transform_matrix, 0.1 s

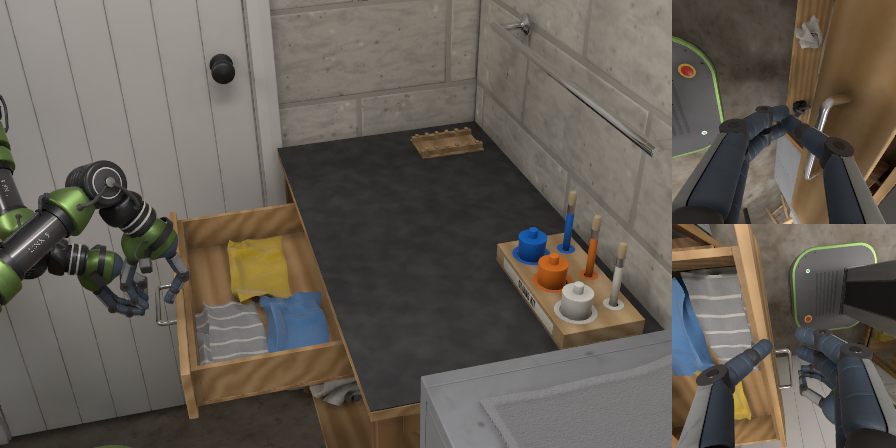R 331 -30 842, -7 0 -100, -100 1 7, 26, tips 0 -22 146, 12 21 147, -12 21 146. L 281 143 707, 51 0 -86, 86 -1 51, 0, tips 0 6 145, 12 -3 146, -12 -3 146. Base. Camera 428 -1163 1649, 17 83 -53, 97 -22 -5
right matrix: -0.009 -0.998 -0.068 0.331 -1.000 0.010 -0.002 -0.030 0.003 0.068 -0.998 0.842; gripper: 0.026; thumb: 0.000 -0.022 0.146; index: 0.012 0.021 0.147; middle: -0.012 0.021 0.146
left matrix: 0.008 0.859 0.512 0.281 1.000 -0.006 -0.005 0.143 -0.001 0.512 -0.859 0.707; gripper: 0.000; thumb: 0.000 0.006 0.145; index: 0.012 -0.003 0.146; middle: -0.012 -0.003 0.146
base: 0.000 0.000 0.000

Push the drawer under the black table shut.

right matrix: -0.009 -0.998 -0.068 0.330 -1.000 0.010 -0.002 -0.030 0.003 0.068 -0.998 0.842; gripper: 0.025; middle: -0.012 0.022 0.146
left matrix: 0.008 0.859 0.512 0.290 1.000 -0.006 -0.005 0.143 -0.002 0.512 -0.859 0.708; thumb: 0.000 0.004 0.144; index: 0.012 -0.001 0.146; middle: -0.012 -0.001 0.146
